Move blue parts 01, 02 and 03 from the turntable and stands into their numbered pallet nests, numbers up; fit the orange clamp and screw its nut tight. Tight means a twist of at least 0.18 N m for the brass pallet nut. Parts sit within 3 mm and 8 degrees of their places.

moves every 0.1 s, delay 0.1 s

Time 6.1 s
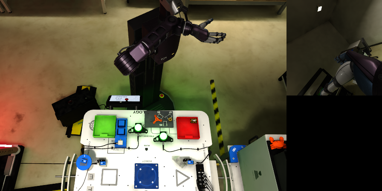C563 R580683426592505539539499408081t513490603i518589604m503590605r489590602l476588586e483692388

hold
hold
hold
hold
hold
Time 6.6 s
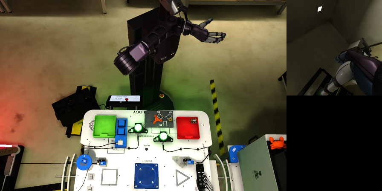C563 R580683427592505538539499408081t513490603i518589604m503590605r489590602l476588586e483692388

R501500500
R501499496499501501500
R500498490499502501500
R499496484498503502500e496508493
R498496477498504503500e495513490
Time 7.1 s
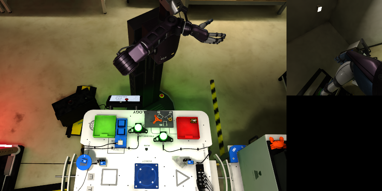C563 R580683425593507537537498407081t513490603i518589604m503590605r489590602l476588586e482693387

R496496469497505504500e492515490
R494497462497506505500e489518489
R491498453498507506500e486522488
R487502446498507508500e483526488
R482506437499507510500e479530488
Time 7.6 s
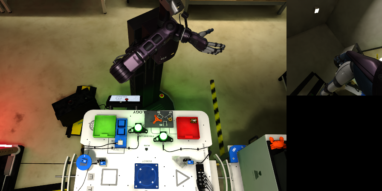C563 R576682407595515528529497404081t513490603i518589604m503590605r489590602l476588586e477701382

R477512431500506511500e476533489
R471518427501505512500e473535492
R463525427501504513500e471536496
R456531428501503513500e468537500
R448537431500501513500e466536505
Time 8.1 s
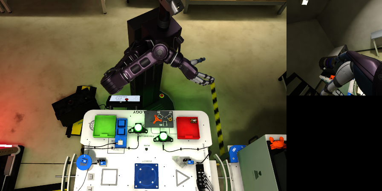C563 R561690372592533520520503402081t513490603i518589604m503590605r489590602l476588586e465718378

R441542437500499512500e465534510
R433545443499497511500e464531515
R426547449497497510500e463528520
R420552452496498511500e464524524
R417562451495503514500e468520525
